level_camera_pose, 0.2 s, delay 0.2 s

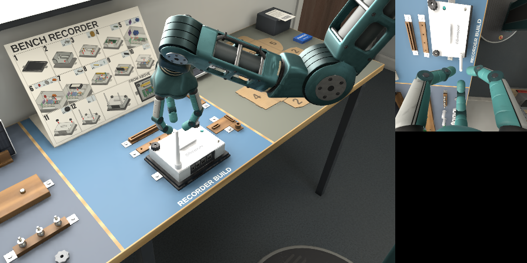R -45 491 603, 1 100 0, 31 -1 -95, 26, tips 0 -21 153, 18 11 152, -19 11 153. Base. Camera 1486, 0 65 76, 100 -1 0
R489623401501600500531499405026t500500500i500500500m500500500 B500500500

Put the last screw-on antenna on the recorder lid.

R489621411501600500531499405026i499500500
